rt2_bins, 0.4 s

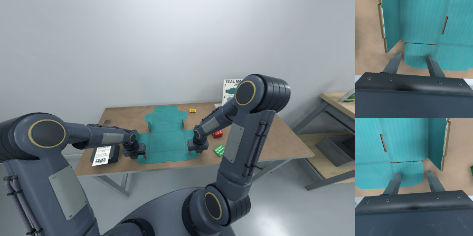R 339 -250 16, 2 6 -100, -25 -97 -6, 60. L 423 75 17, -2 -6 -100, -24 -97 6, 60. Base. Head -20 46. Camera 49 -28 699, 65 -24 -73, -34 -94 0

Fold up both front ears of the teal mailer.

0 129 131 126 128 128 128 117 128 126 127 128 128 128 115 128 128 128 128 128
